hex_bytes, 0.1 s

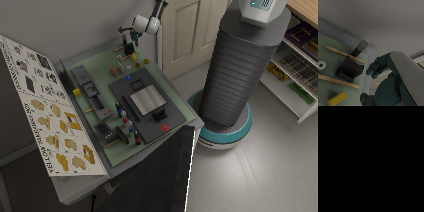R -151 1027 1089, 0 100 -6, -32 6 95, 39, tips 15 20 124, 24 74 126, 6 74 126, -10 40 66, -21 39 60. Base. Camera 1948, -1 85 53, 100 1 0

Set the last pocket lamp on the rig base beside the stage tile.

83E8548127E48077E2984800800800800800800800800800800800800800800800800800800
